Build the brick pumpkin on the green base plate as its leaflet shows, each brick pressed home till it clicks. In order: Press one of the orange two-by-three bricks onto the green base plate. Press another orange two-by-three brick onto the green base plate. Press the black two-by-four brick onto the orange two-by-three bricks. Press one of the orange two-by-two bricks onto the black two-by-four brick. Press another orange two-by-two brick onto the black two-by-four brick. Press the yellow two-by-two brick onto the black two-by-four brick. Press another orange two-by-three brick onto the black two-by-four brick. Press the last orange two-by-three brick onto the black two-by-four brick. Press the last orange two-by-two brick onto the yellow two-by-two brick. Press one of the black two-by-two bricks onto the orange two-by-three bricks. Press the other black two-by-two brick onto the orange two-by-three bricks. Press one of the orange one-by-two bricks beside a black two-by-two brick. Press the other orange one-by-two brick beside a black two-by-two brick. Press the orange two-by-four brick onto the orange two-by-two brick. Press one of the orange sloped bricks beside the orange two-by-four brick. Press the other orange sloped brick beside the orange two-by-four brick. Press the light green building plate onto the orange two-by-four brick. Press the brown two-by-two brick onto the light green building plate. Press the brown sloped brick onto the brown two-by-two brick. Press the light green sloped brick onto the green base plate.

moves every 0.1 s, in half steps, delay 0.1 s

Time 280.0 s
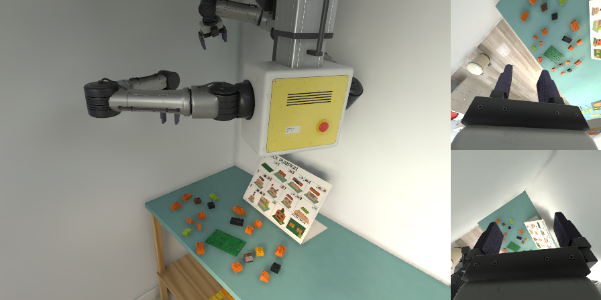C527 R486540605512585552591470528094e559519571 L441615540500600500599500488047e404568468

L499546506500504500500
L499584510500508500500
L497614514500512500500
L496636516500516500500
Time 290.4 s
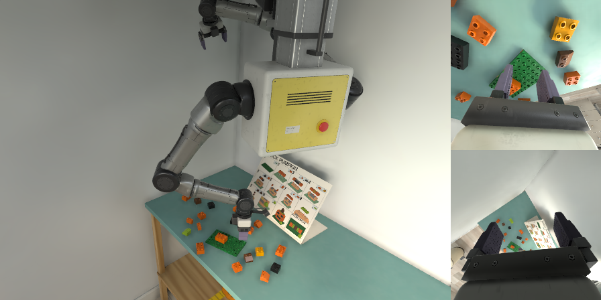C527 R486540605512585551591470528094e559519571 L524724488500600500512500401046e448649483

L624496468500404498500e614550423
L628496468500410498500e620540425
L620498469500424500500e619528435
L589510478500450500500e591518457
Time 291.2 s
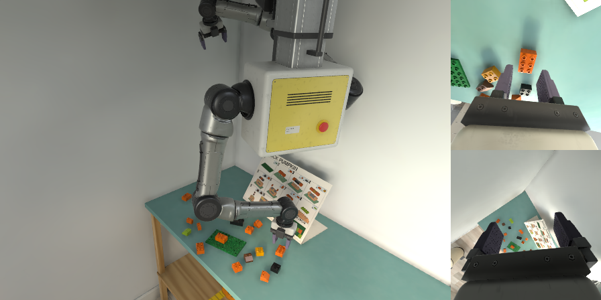C527 R486540605512585551591470528094e559519571 L562726478500600500587500450046e484662462

hold
L500510502
L502522502
L504540502500498500500
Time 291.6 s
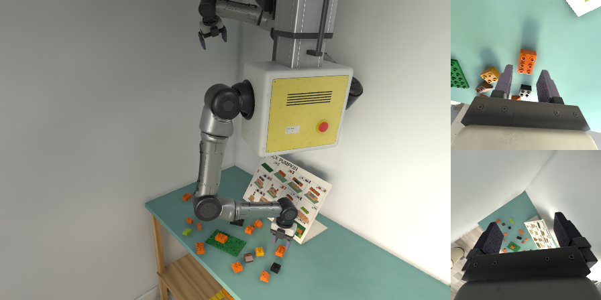C527 R486540605512585551591470528094e559519571 L562727478500600500586500450046e484662462

L502548502
L500544500
L500530500
L500514500
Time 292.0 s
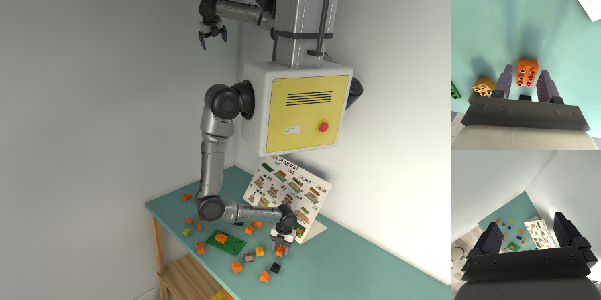C527 R486540605512585551591470528094e559519571 L563736478500600500587500451046e487663462

hold
L500500500
L500500500500500500460
L500500500500500500460
L500500500500500500460
hold
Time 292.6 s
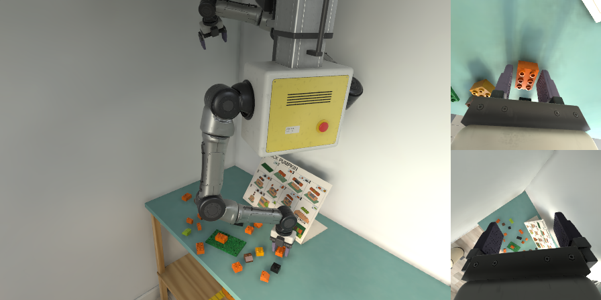C527 R486540605512585552591470528094e559519571 L563737478500600500587500451046e487663462

hold
L500500500500500500463
hold
hold
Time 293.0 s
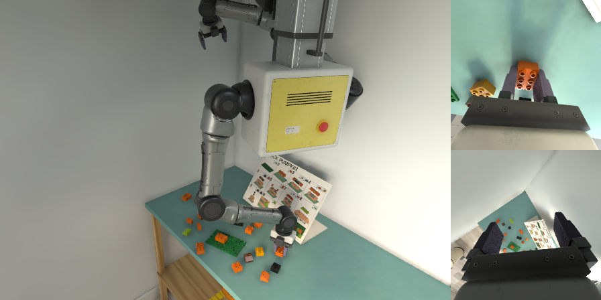C527 R486540605512585552591470528094e559519571 L563737478500600500587500451031e487663462

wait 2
L500484500500504500500
L494466501500512500500
L465448507500536500500e447494525
L432446514500560500500e415488548
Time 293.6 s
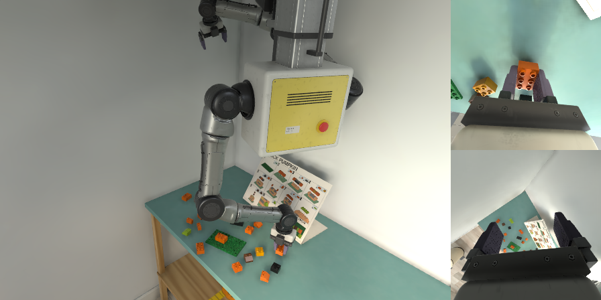C527 R486540605512585551591470528094e559519571 L562733478500600500585500447031e486663463

L406460519500580500500e395480562
L398478518500588500500e395472568
L398490516500592502500e400464573
L398492518500592502500e406456573
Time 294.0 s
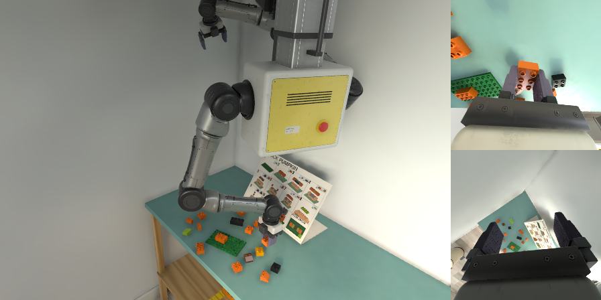C527 R486540605512585552591470528094e559519571 L546725481501600500549500413031e467659474

L398492518500592500500e411448572
L396490518498592500500
L392490520498586500500
L396494520500576500500
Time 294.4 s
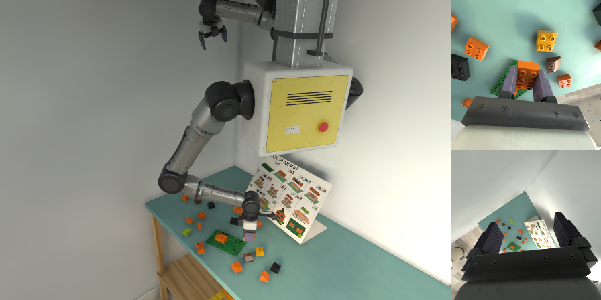C527 R486540605512585552591470528094e559519571 L525723485500600500485500401031e448649489

L422510513500552500500
L459524506500526500500
L490526503500508500500
L498518500
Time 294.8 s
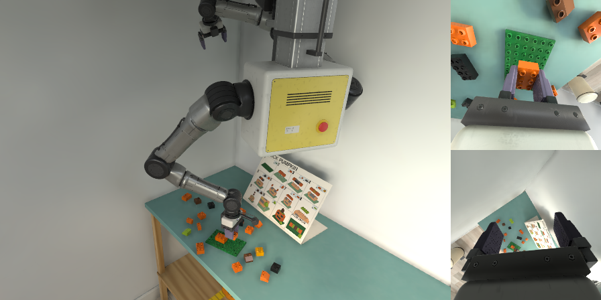C527 R486540605512585552591470528094e559519571 L509725488501600500449500414031e437639495

L500512500
L500508500
hold
hold
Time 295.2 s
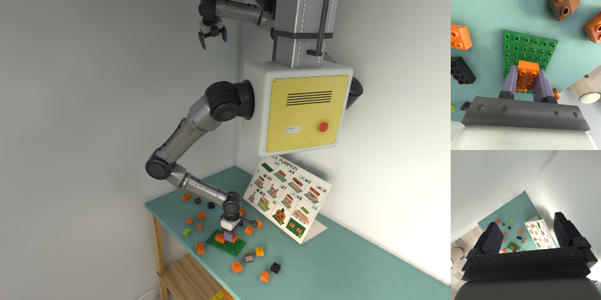C527 R486540605512585551591470528094e559519571 L509728488501600500448500414031e438640495

L500500500
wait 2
L500506500500500502500
L500514498
L500518500
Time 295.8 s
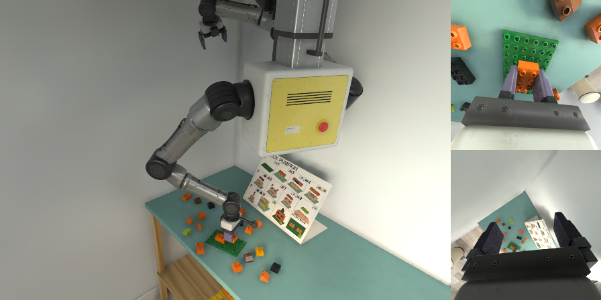C527 R486540605512585551591470528094e559519571 L509729488500600500448500414031e439640495

L500520500
L498520502
L498520502
L498518502
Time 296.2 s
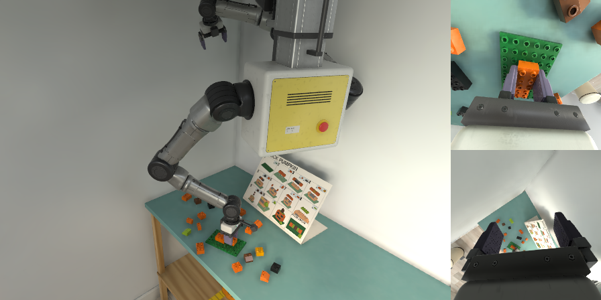C527 R486540605512585551591470528094e559519571 L508733488500600500448500414031e440642495

L500516500
L500516500e507504507
L500516500
L500516500
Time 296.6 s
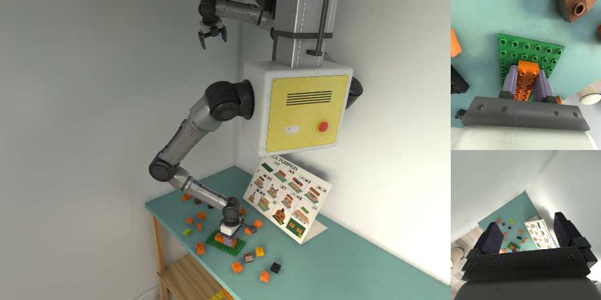C527 R486540605512585552591470528094e559519571 L508735488500600500448500414031e441642495

hold
hold
L500506500500500500512
L500500500500500500515
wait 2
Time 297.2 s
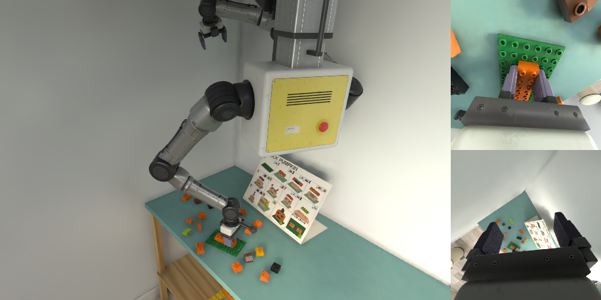C527 R486540605512585551591470528094e559519571 L508735488500600500448500414035e441642496

hold
hold
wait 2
L500482500
L502464504
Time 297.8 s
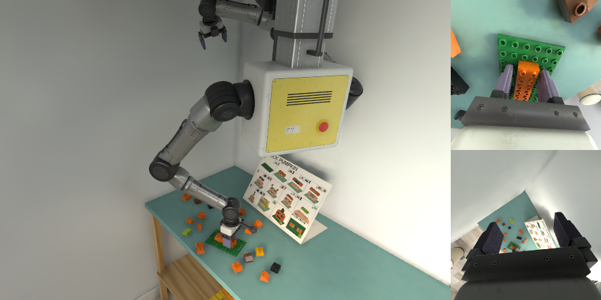C527 R486540605512585552591470528094e559519571 L508735488500600500448500414046e441642495

L507448531500494500500
L516446566502486500500
L526462601500480500500
L531482620500476500500
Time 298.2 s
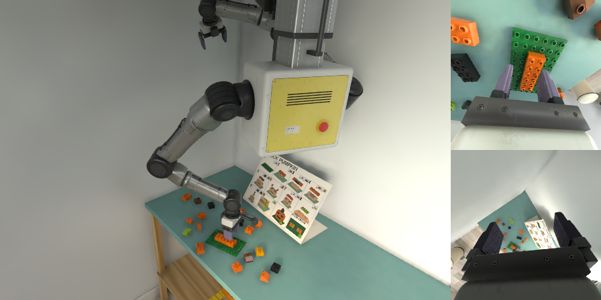C527 R486540605512585552591470528094e559519571 L510726494500600500452500412046e439639498

L532494626500476500500e534496566
L529498615500480500500e534496562
L520510582500486500500
L512522543
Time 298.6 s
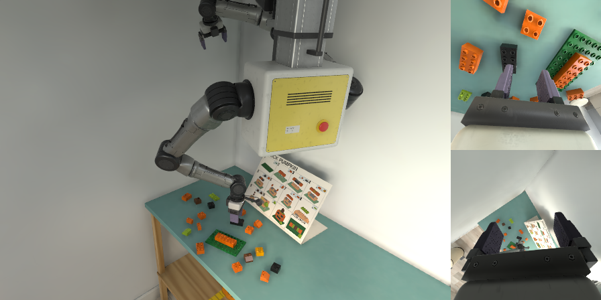C527 R486540605512585552591470528094e559518571 L516724519500600500467500406046e445638510

L503520512
hold
hold
hold
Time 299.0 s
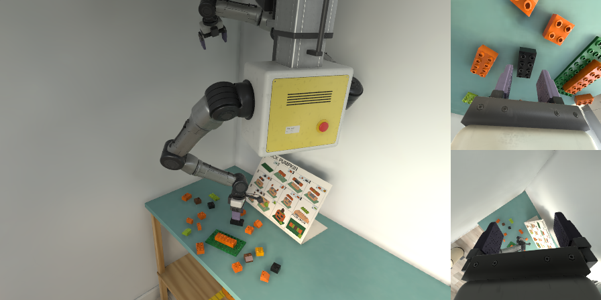C527 R486540605512585551591470528094e559519571 L517727524500600500470500405046e448639513

hold
hold
L500510500500498500500
L500522500
L500538500500496500500
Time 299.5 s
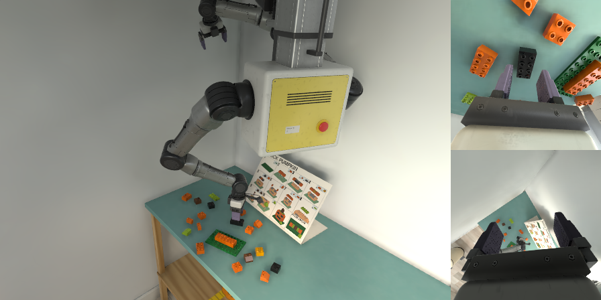C527 R486540605512585552591470528094e559519571 L517728524500600500470500405046e448640512

L500546500
L500542500
L500530500
L500516500
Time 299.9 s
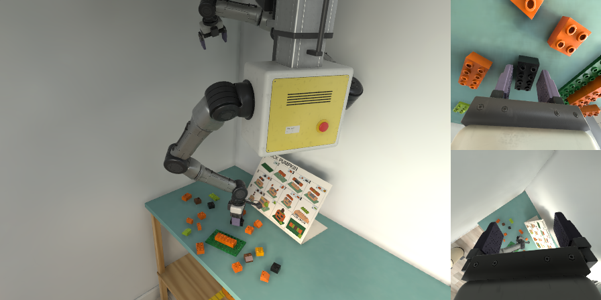C527 R486540605512585551591470528094e559519571 L517736524500600500472500404046e451643511

L500506500
hold
L500498502500500500460
L500500500500500500460
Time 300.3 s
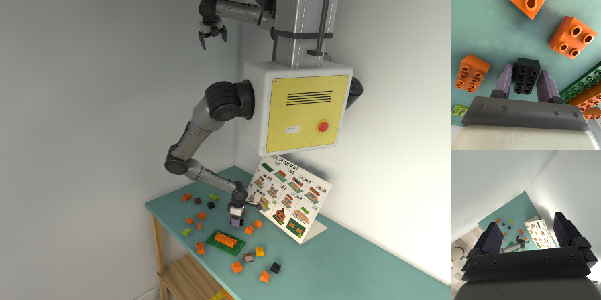C527 R486540605512585552591470528094e559519571 L517738524500600500471500404046e452644511

L500500500500500500460
hold
L500500500500500500463
hold
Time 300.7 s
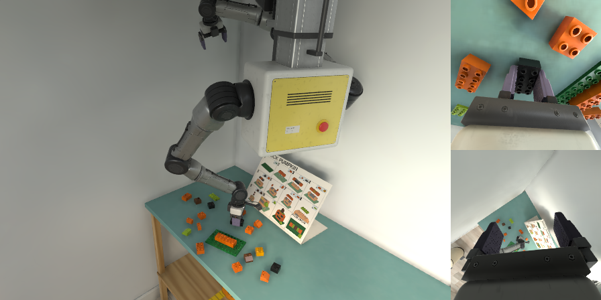C527 R486540605512585552591470528094e559519571 L517738524500600500471500404031e452644511

hold
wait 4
L500484500
L499464494500502500500
L487446469500508500500
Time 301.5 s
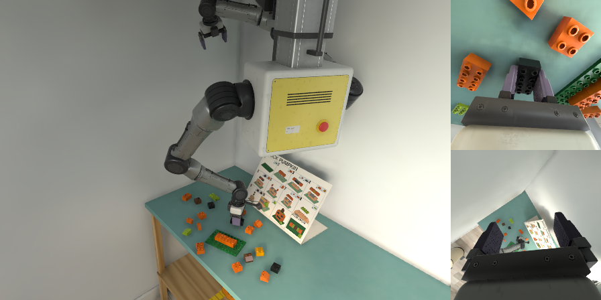C527 R486540605512585551591470528094e559519571 L517736524500600500471500404031e452643511

L472440437500516500500
L459452406500522500500e441472466
L452468391500526500500
L453480385498526500500
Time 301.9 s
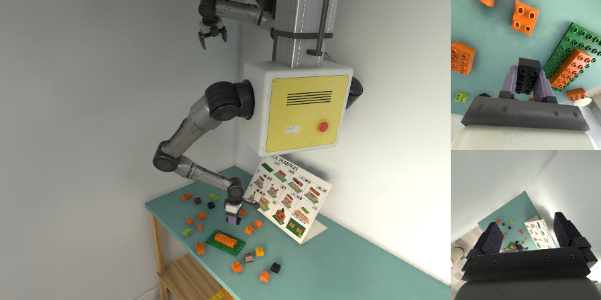C527 R486540605512585552591470528094e559519571 L511725511500600500460500408031e442638507

L456486393498520500500
L471504427500512500500
L486520462500506500500
L497524488500504500500
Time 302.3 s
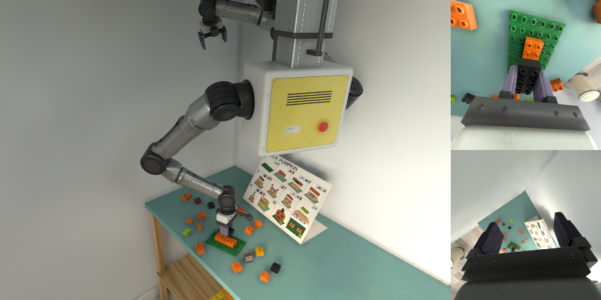C527 R486540605512585551591470528094e559519571 L504724492500600500449500414031e434635496

L498520498
L498512498
L500508500
hold
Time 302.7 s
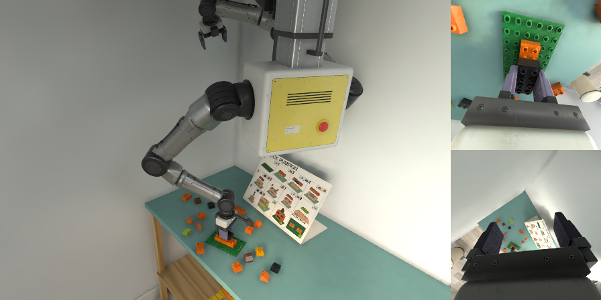C527 R486540605512585551591470528094e559519571 L503727491500600500448500415031e435637495

hold
hold
L500508500
L500516500500498502500
L500518500
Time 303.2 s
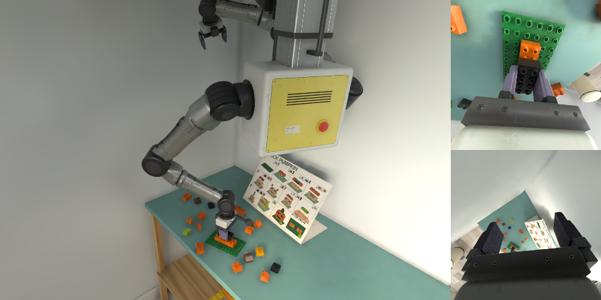C527 R486540605512585552591470528094e559519571 L503728491500600500448500415031e435637495

L500516502
L500516502
L500522502
hold
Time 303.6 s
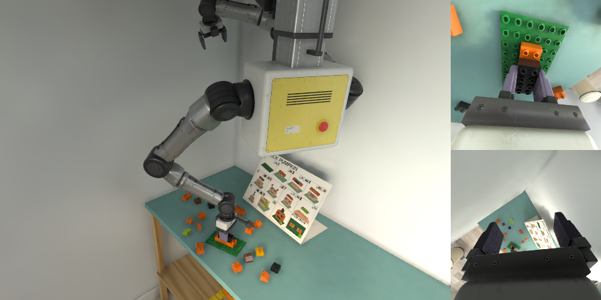C527 R486540605512585551591470528094e559518571 L503731491499600500449499414031e437638495

hold
hold
L500508502500500500511
L500500502500500500515
hold
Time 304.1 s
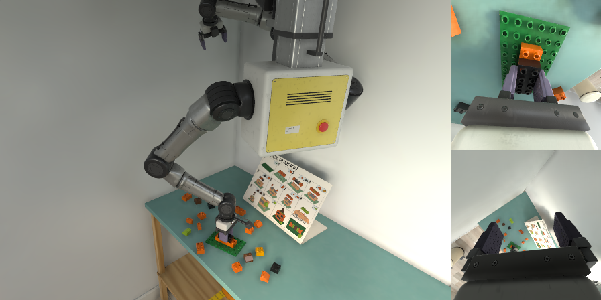C527 R486540605512585551591470528094e559519571 L503731491500600499449499414031e437638495

hold
hold
hold
hold
L498482500
